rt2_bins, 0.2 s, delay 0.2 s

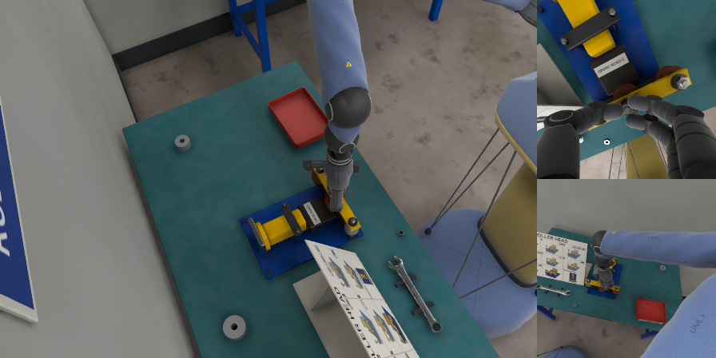R 622 -153 119, 0 0 -100, -45 -89 0, 3, tips 0 -15 159, 15 11 161, -15 10 160. Base. Camera 909 352 1182, -11 -50 -86, -93 35 -8

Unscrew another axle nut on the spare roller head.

0 127 128 128 128 128 202 255 128 128 128 128 128 128 128 128 128 128 128 128
